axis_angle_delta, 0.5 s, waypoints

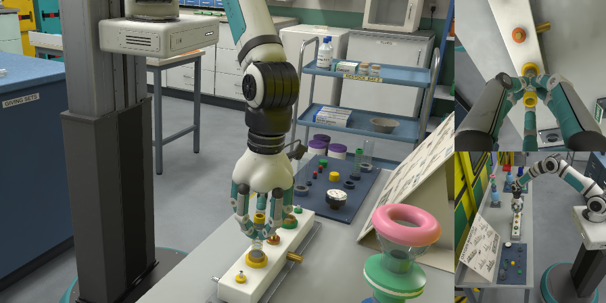R 528 -426 106, -1 0 -100, 24 -97 0, 13, tips 0 -15 147, 14 -5 147, 9 11 147, -8 11 147, -14 -5 146. Base. Camera 720 -1065 515, -35 86 -38, 92 39 4

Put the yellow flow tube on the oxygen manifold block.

position: 0.0 0.0 -0.3; gripper: 0.0; thumb: 0.0 1.7 -1.0; index: -2.2 0.8 -1.5; middle: -1.1 -1.9 -1.4; ring: 1.4 -1.9 -1.5; little: 2.0 0.5 -1.3
